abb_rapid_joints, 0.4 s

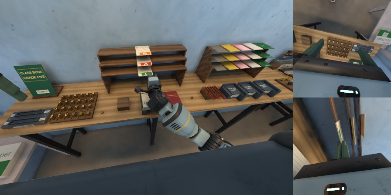R joints 48 13 -42 104 -38 -53 148, 630 -93 1022, 100 3 -1, 1 0 100, 1. L joints 132 70 -83 114 -71 112 -132, 383 368 1172, 0 0 -100, 0 100 0, 110. Torso joints 459. Base. Head -8 49. Camera 158 -11 1373, 65 -9 -76, -14 -99 0
T_ROB_R: MoveAbsJ [48.5,13.2,-42.2,103.8,-37.6,-52.5,147.8], vmax, fine, tool0;
T_ROB_R: g_MoveTo 1.3;
T_ROB_L: MoveAbsJ [132.0,70.4,-82.6,113.6,-70.9,112.4,-132.4], vmax, fine, tool0;
T_ROB_L: g_MoveTo 110.0;
Set_torso [459.3];
Set_base [0.0,0.0,0.0];
Set_head [-8.1,49.1];

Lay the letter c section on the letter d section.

T_ROB_R: MoveAbsJ [48.2,13.4,-42.1,106.8,-36.3,-54.7,145.5], vmax, fine, tool0;
T_ROB_R: g_MoveTo 0.0;
T_ROB_L: MoveAbsJ [132.1,70.4,-82.6,113.6,-70.9,112.5,-132.4], vmax, fine, tool0;
Set_base [-0.1,-0.1,0.0];
